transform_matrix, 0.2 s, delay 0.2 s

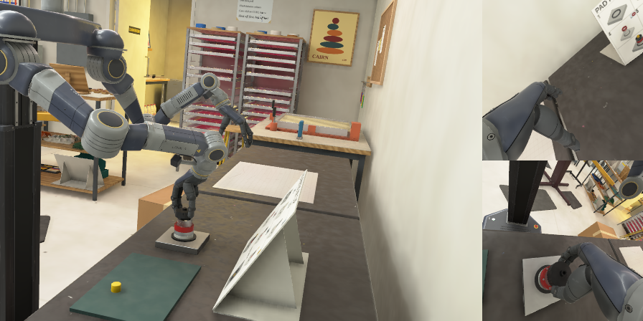R 461 55 842, 8 -6 -100, -81 58 -10, 48, tips 15 14 124, 24 77 125, 6 77 125, -10 42 56, -22 42 51. L 482 437 1003, 0 0 -100, -100 0 0, 96, tips 15 12 123, 21 -106 124, 4 -106 125, -13 -107 122, -28 -104 102. Base. Camera 911 -1114 1286, -24 95 -21, 96 26 11
right matrix: -0.582 -0.809 0.077 0.461 -0.813 0.579 -0.059 0.055 0.003 -0.097 -0.995 0.842; gripper: 0.048; thumb: 0.015 0.014 0.124; index: 0.024 0.077 0.125; middle: 0.006 0.077 0.125; ring: -0.010 0.042 0.056; little: -0.022 0.042 0.051
left matrix: 0.000 -1.000 -0.002 0.482 -1.000 0.000 -0.001 0.437 0.001 0.002 -1.000 1.003; gripper: 0.096; thumb: 0.015 0.012 0.123; index: 0.021 -0.106 0.124; middle: 0.004 -0.106 0.125; ring: -0.013 -0.107 0.122; little: -0.028 -0.104 0.102
base: 0.000 0.000 0.000

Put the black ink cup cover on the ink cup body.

right matrix: -0.582 -0.807 0.106 0.462 -0.813 0.577 -0.073 0.055 -0.002 -0.128 -0.992 0.837; gripper: 0.033; thumb: 0.017 0.043 0.117; index: 0.022 0.061 0.122; middle: 0.006 0.062 0.121; ring: -0.011 0.042 0.056
left matrix: 0.000 -1.000 -0.003 0.482 -1.000 0.000 0.000 0.437 0.000 0.003 -1.000 1.003
